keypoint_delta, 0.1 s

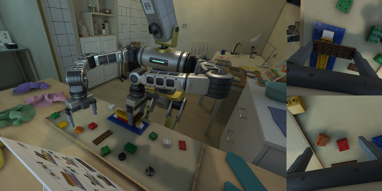R -270 423 503, 0 100 0, 60 0 80, 109. L -12 401 504, 0 100 -1, -50 0 -87, 95. Base. Camera 493, 2 49 87, 100 -5 0

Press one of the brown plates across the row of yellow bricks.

R500500500500500500500500500 L472501535505501511498499492 B500500500
